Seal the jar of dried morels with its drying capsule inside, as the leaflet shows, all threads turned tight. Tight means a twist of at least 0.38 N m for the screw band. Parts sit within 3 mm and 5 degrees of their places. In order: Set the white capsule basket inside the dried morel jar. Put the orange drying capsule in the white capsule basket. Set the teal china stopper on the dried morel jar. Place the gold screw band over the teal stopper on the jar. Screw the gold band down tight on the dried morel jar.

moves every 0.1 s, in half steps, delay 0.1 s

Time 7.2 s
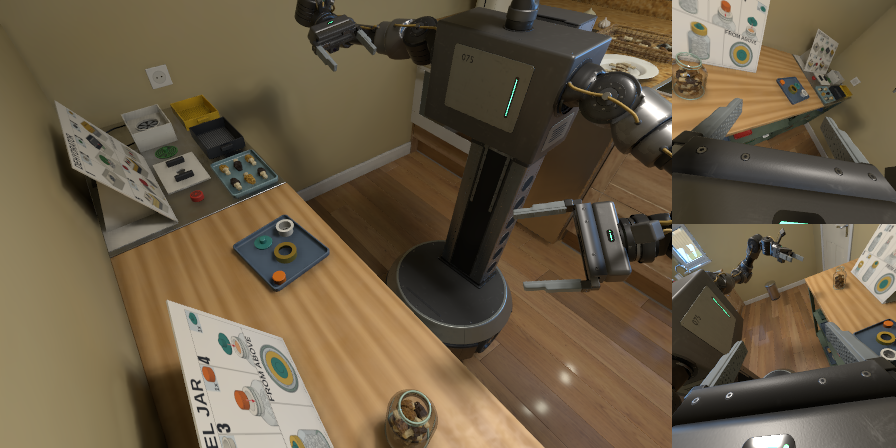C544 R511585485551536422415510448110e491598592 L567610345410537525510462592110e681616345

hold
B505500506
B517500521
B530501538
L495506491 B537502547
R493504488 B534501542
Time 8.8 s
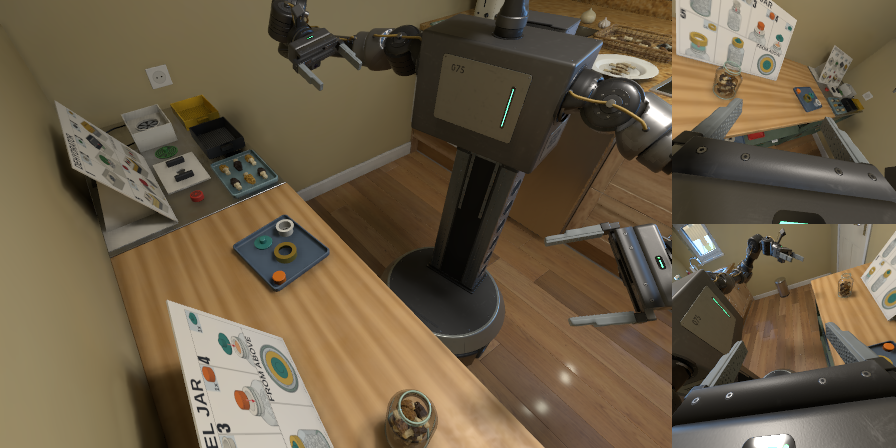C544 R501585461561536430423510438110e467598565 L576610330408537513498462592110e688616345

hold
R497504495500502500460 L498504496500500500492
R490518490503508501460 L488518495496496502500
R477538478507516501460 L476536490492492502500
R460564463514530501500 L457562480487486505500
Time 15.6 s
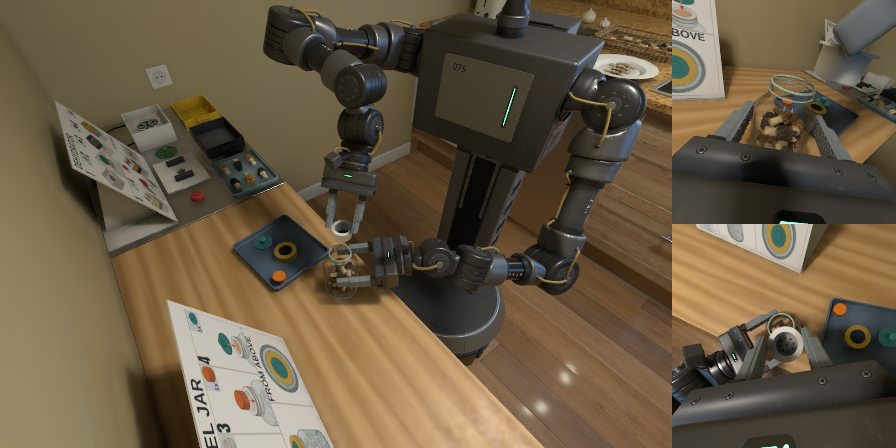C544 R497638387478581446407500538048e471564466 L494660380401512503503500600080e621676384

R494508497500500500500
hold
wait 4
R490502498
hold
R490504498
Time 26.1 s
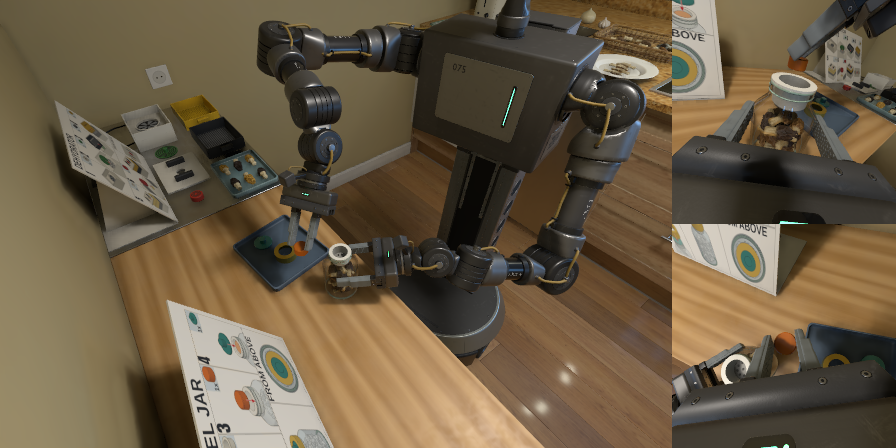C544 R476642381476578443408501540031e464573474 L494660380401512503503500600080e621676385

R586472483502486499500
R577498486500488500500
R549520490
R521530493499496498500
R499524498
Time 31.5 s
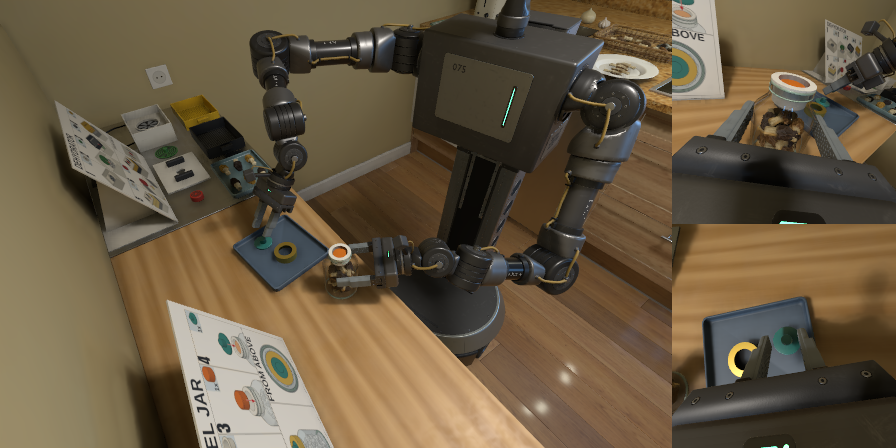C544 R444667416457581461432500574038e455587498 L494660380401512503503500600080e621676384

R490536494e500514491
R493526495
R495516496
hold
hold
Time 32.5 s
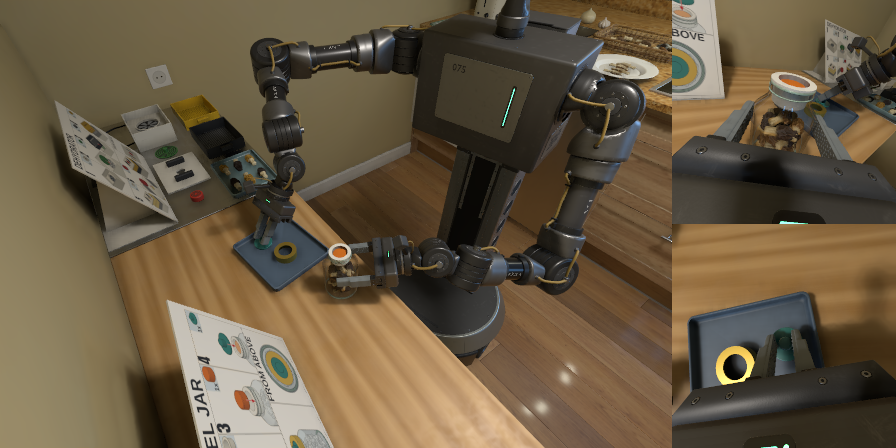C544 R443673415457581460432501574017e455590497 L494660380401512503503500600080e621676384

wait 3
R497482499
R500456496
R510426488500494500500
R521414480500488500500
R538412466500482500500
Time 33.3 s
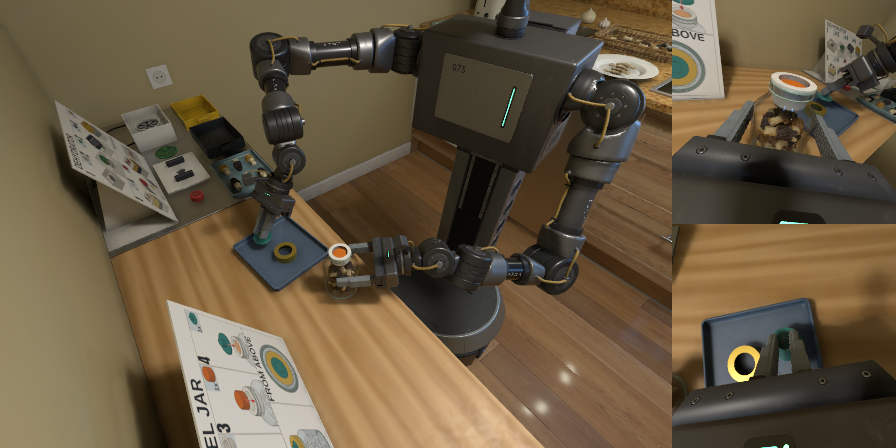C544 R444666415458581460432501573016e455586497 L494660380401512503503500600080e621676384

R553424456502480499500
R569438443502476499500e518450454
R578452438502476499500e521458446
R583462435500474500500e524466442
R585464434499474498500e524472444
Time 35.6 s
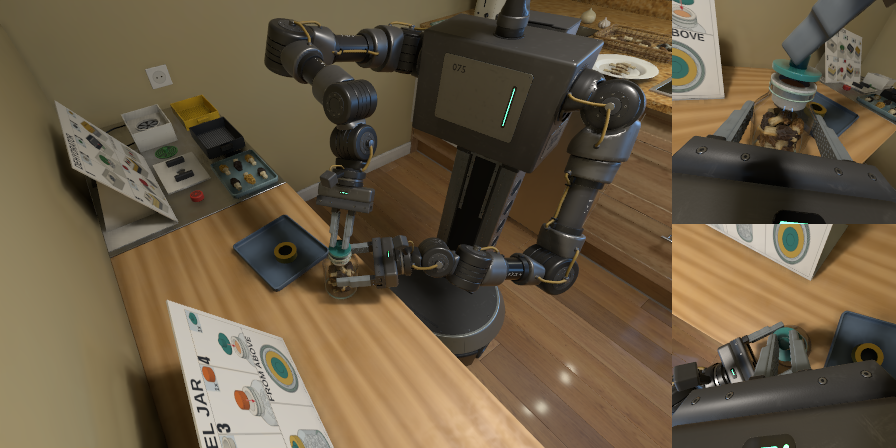C544 R495641378482581444405500531016e471570464 L494660381401512503503500600080e621676385

R495512498
R495512498
R495510498
R496508500
hold
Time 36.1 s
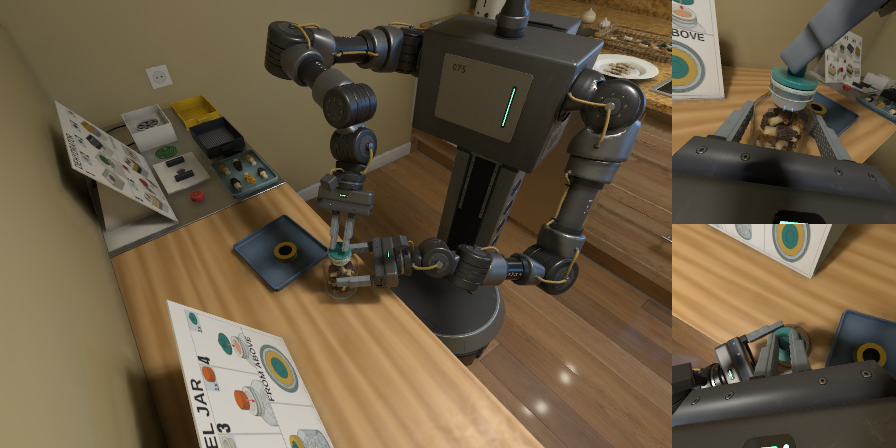C544 R495643378482581444405500531016e471571463 L494660381401512503503500600080e621676385

R495504498
hold
hold
R495504498500500500522
hold
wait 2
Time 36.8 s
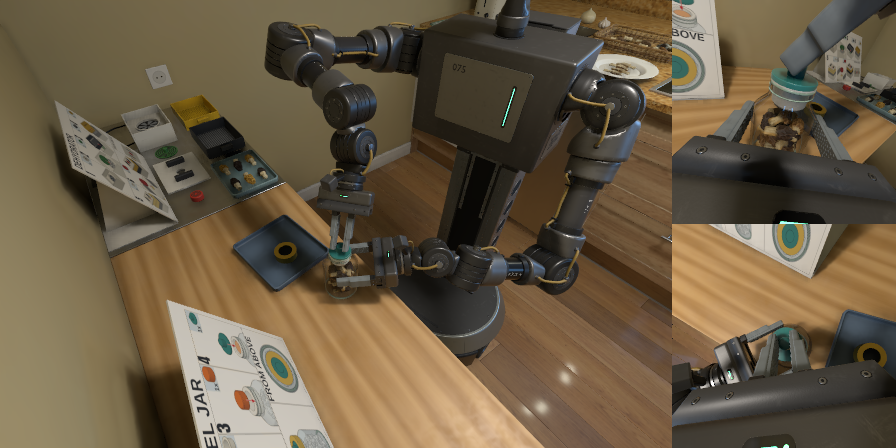C544 R495644378482581444405500531023e471571464 L494660381401512503503500600080e621676384

hold
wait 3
R494490501
R492468506
R476452519505500497500e496456527
R453450539515498494500
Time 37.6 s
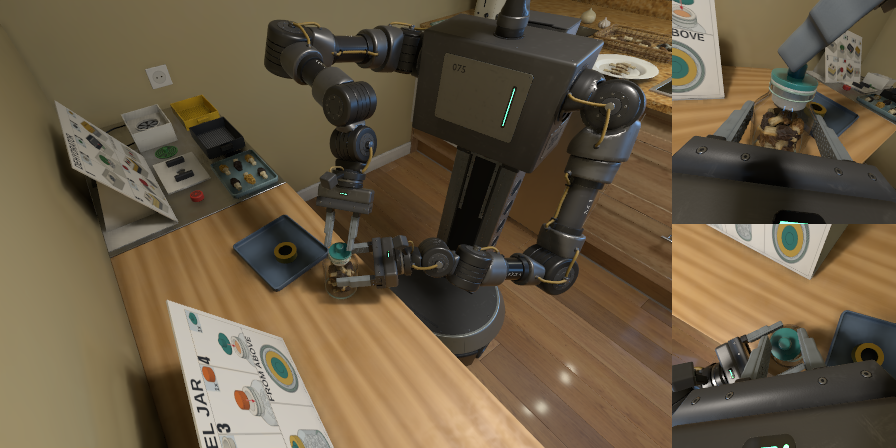C544 R495641379482581444405500531038e471569464 L494660381401512503503500600080e621676385

R426472553525496491500
R412506561533496489500
R408540561537496489536
R413560558539494488500
R420572554542494489500
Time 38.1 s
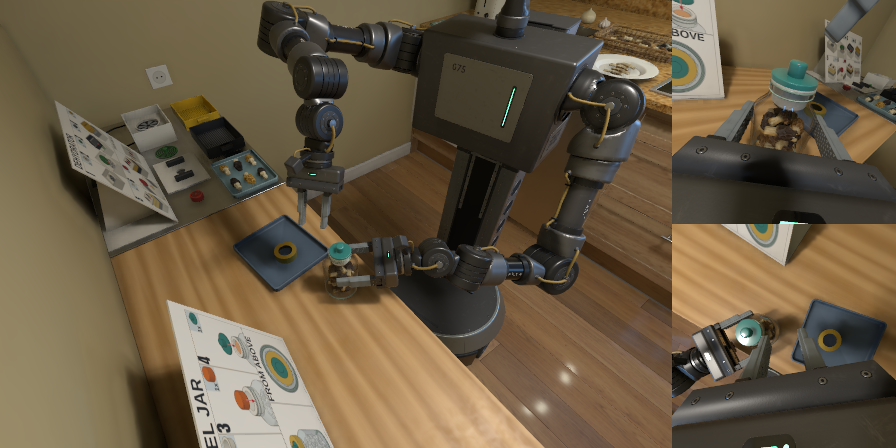C544 R480637391488592462404500528038e467564474 L494660381401512503503500600080e621676384

R425580551539494488500
R434590546537494489500
R442598540534494491500
R459594529528496494500
R474578516518498495500
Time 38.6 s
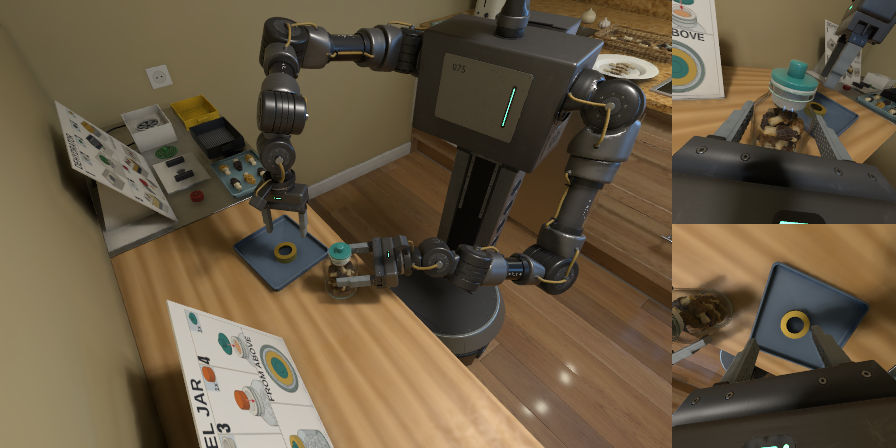C544 R463656403499600492403501523074e468572468 L494660381401512503503500600080e621676385

R488552507
R492526502
R495510498
hold
hold
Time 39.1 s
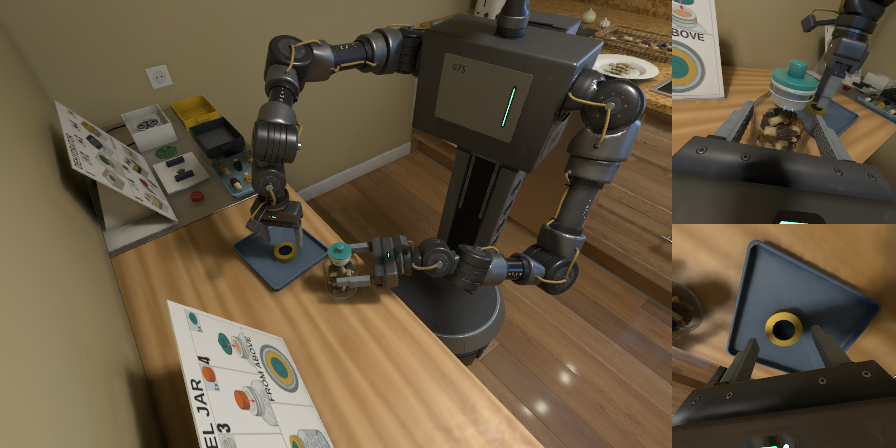C544 R460667406501600500402501522074e470579463 L494660381401512503503500600080e621676385

R495518498501500502500
R495532498
R497542499
R497540499
R496534497
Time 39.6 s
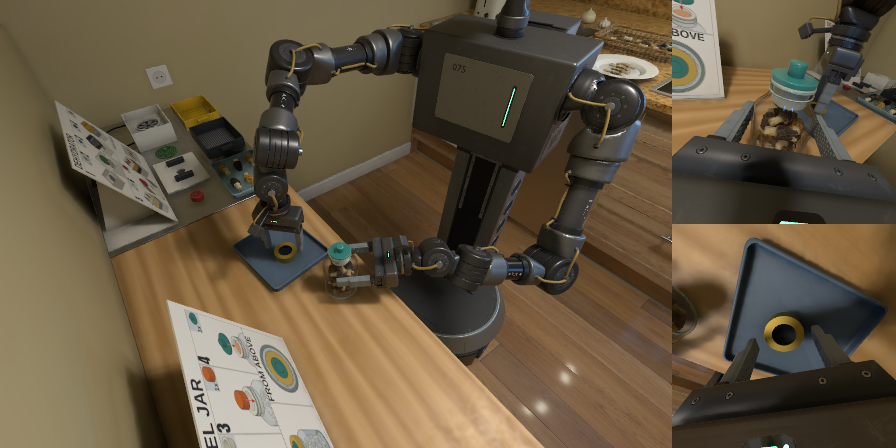C544 R460671406500600500402500522074e470582462 L494660381401512503503500600080e621676385

R495528498
hold
hold
hold
R497504499502500499474
hold
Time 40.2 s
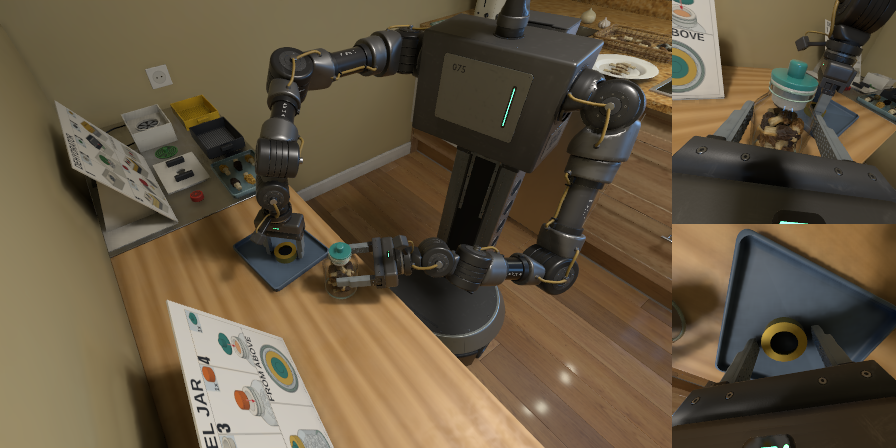C544 R460676406500600500402500522074e470585461 L494660381401512503503500600080e621676385

hold
R495504498
hold
hold
hold
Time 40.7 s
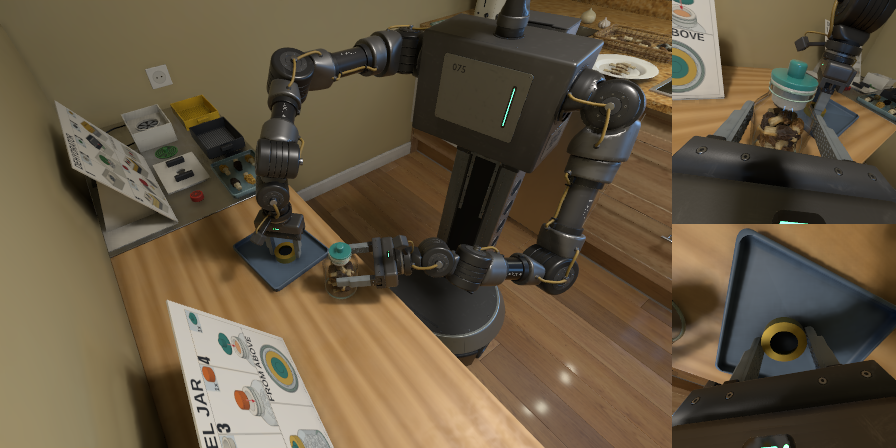C544 R460676406500600501402500522057e470585461 L494660381401512503503500600080e621676385

hold
R497482499
R498456496500496500500
R504424491500486500500e506438506
R517410484500476500500
R530406475499466498500
R543418466501462497500e536430478
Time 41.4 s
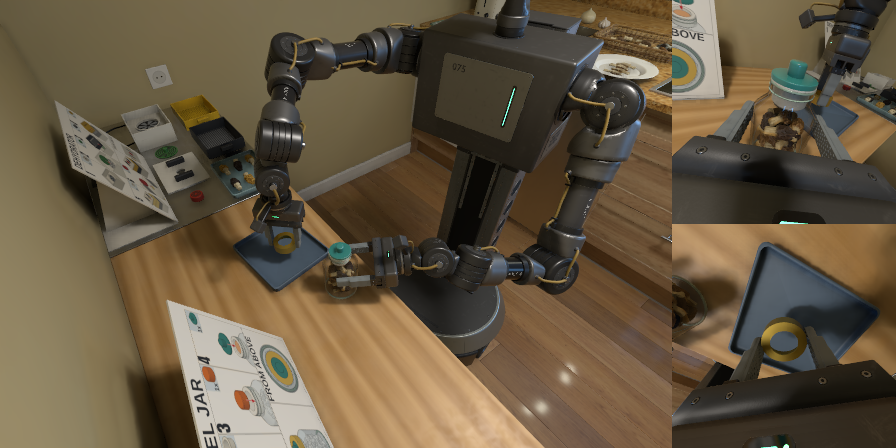C544 R462663404499600500401499514057e471575462 L494660381401512503503500600080e621676385

R550432458501460497500e547434468
R556446452500460500500
R560456452500460500500
R563458448500460500500
R565458447499460498500
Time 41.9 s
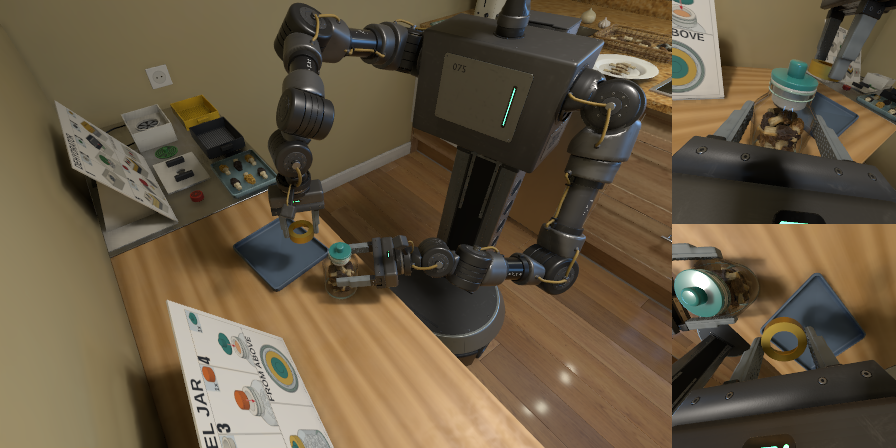C544 R476646395499600500402499481057e482561455 L494660381401512503503500600080e621676385

R568462445499462498500
R570480444499466498500
R563502448500472500500
R539522463500482500500
R516530483500490500500
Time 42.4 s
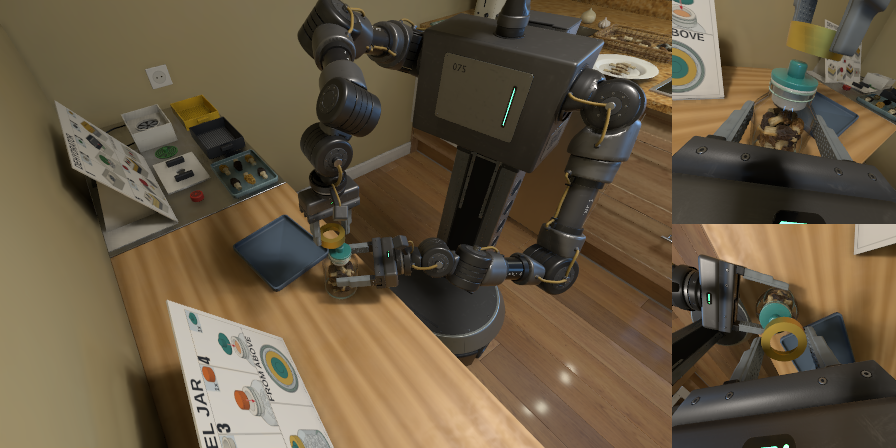C544 R493639382500600500412499453057e496557444 L494660381401512503503500600080e621676385

R500524496
hold
R495504498
R495504498
hold
hold
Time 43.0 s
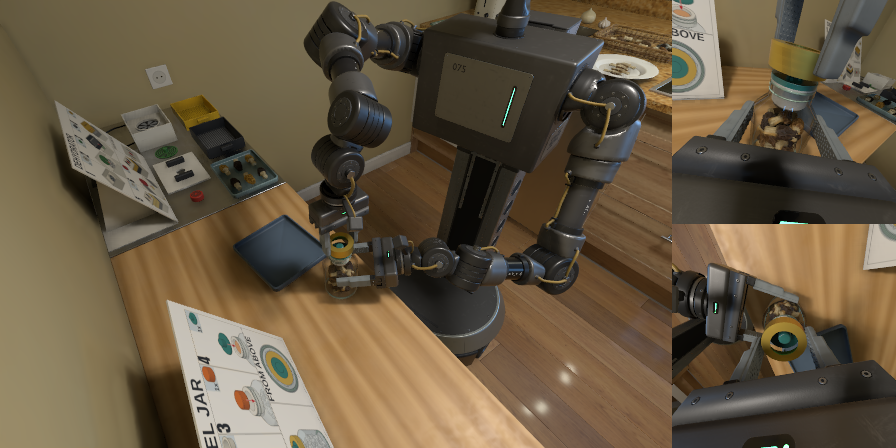C544 R496643380499600500414499449057e498559442 L494660381401512503503500600080e621676385

hold
R495504498
R494506497
R494510497
R495512496
R496514497
R495512498
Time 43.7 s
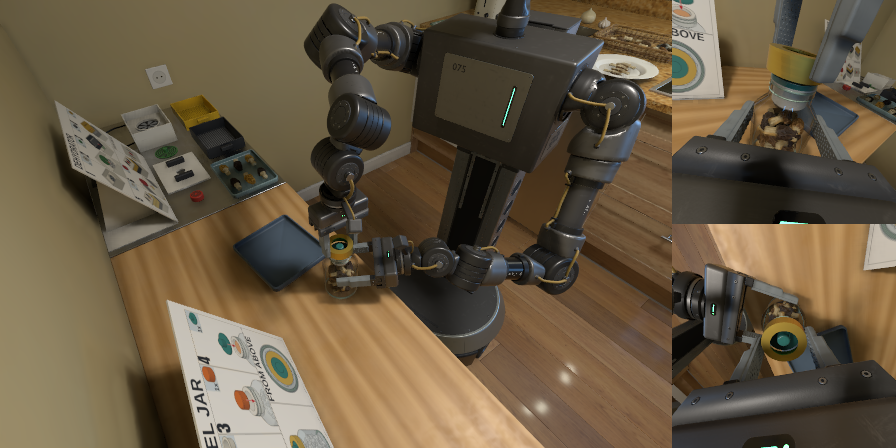C544 R496644380499600500414499449057e498560441 L494660381401512503503500600080e621676385

R495512498
R495510498
hold
R496506500
R496508500
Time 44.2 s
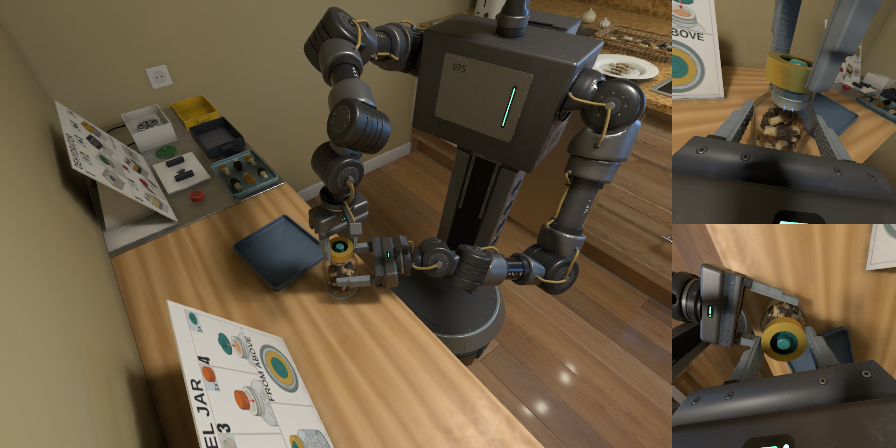C544 R496646380499600500414499449057e497561441 L494660381401512503503500600080e621676385

hold
R495502498 L495504498500500500500
hold
hold
R497502499
R500502500
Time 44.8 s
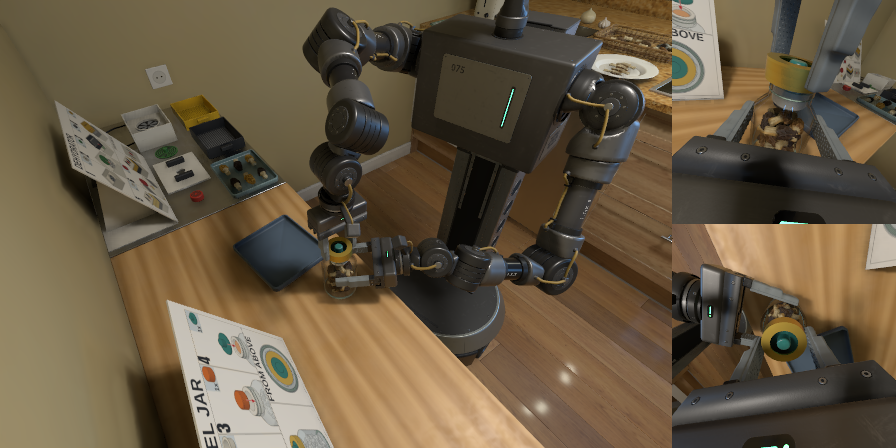C544 R495646380500600500414500449057e498561441 L493660381401512503503500600080e621677385

hold
hold
R502504499
R504506498
R506506499
hold
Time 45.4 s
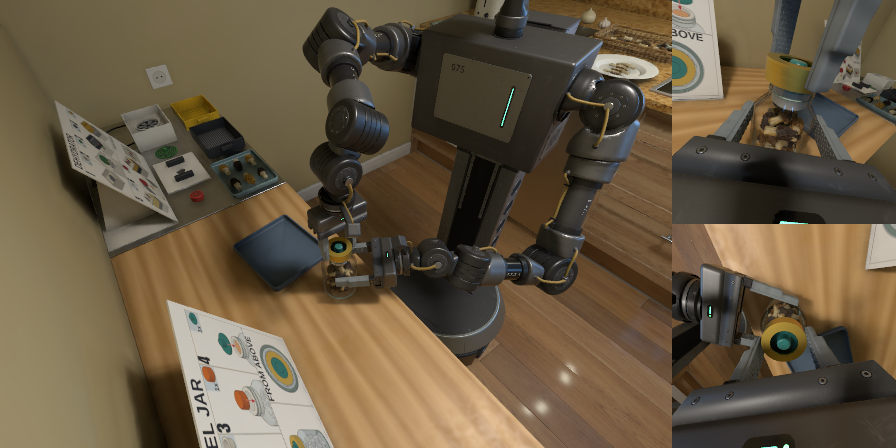C544 R495646380499600500414499449057e498561441 L493660381401511503503500600080e621676385

R508506498
R507506501 L499504498
R505506502
hold
R503508501
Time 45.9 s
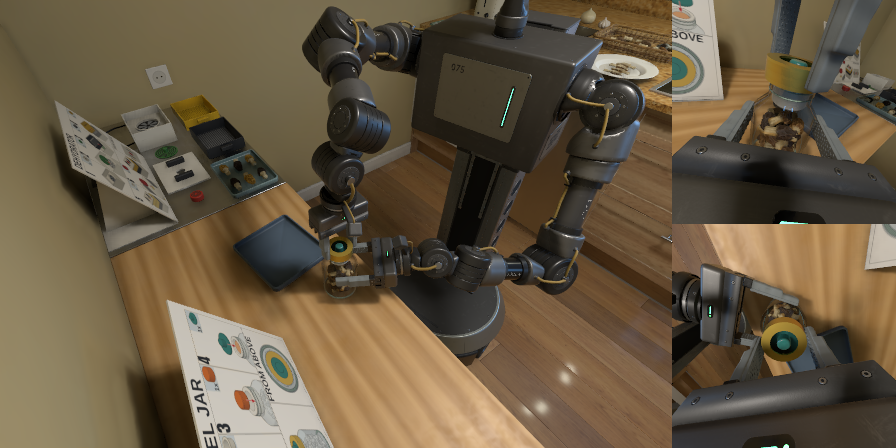C544 R496646380498600500414498449057e498560441 L493660381401511503503500600080e621677385

R502508499
hold
hold
R504508498
R504508500
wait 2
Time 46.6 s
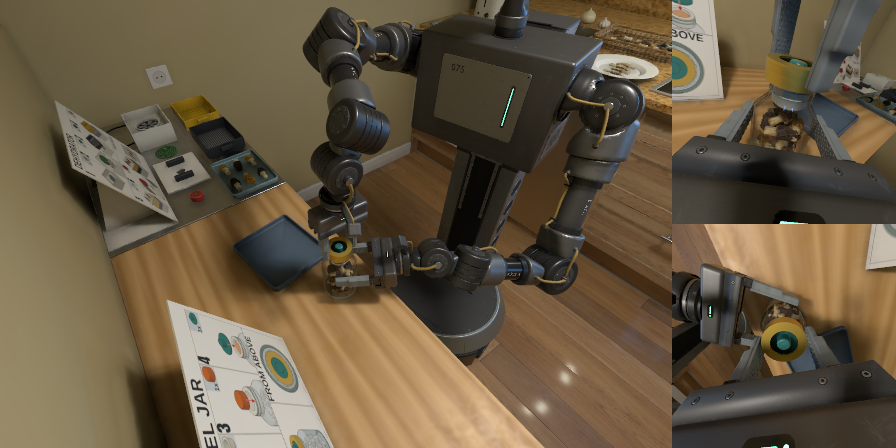C544 R495646380499600500414499449057e498561441 L493660381401511503503500600080e621676385

hold
R504510498498498496500
R505512497
R507512496
R509512495
R510510497
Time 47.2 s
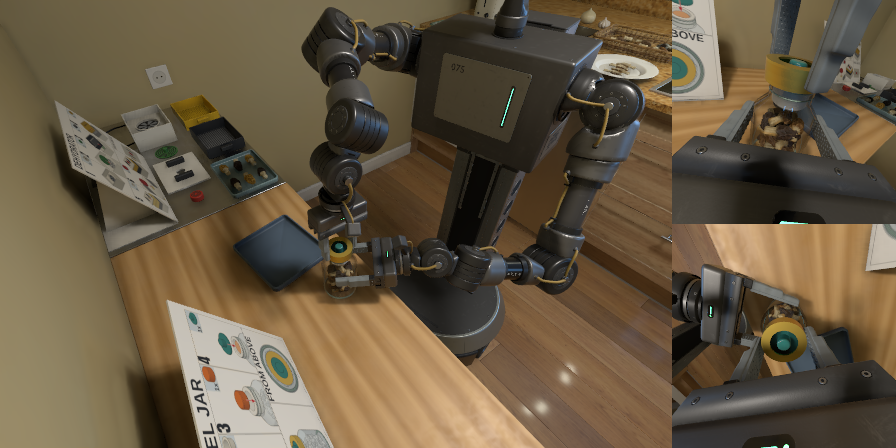C544 R496646380500600499414499449057e497561441 L493660381401511503503500600080e621676385

R510508502
R506506503
R506506506
R502504504
R501504502
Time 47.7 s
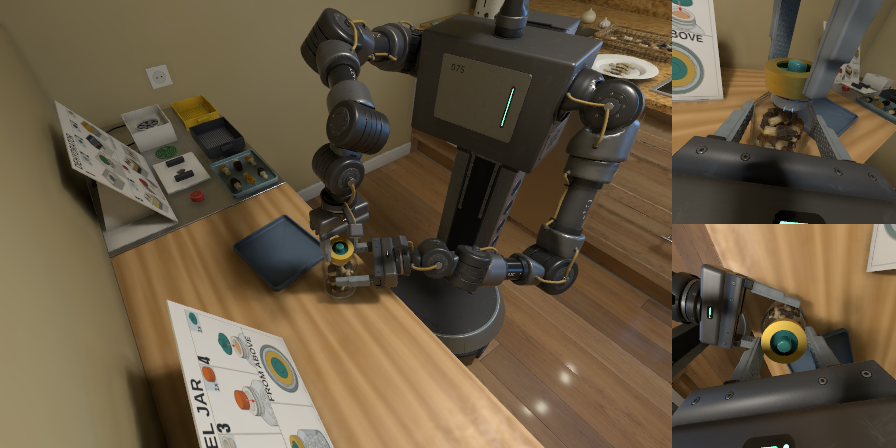C544 R496647380499600498414498448057e496561442 L493660381401511503504500600080e621676385

R501504497
R503504496
R504504498
R506506499
hold
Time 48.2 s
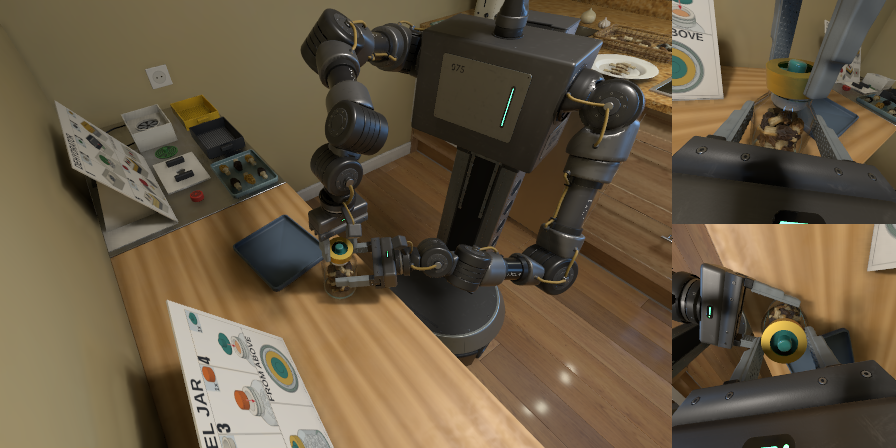C544 R496647380500600499414499449057e497561441 L493660381401512503503500600080e621676384

hold
hold
R504502498
R501500497504500498500
R504500495
R507500496
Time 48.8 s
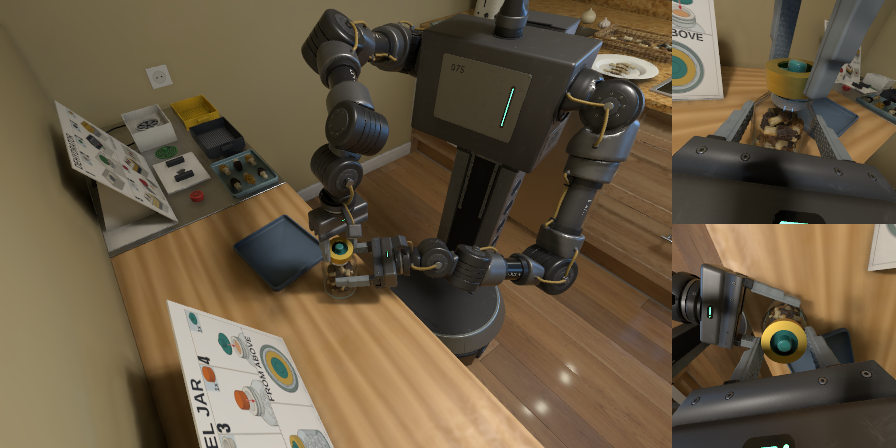C544 R496647380500600500414500449057e497561441 L493660381401512503503500600080e621676385

R509500500499500498500
R510502502
R506502503
R506502506
R502502504
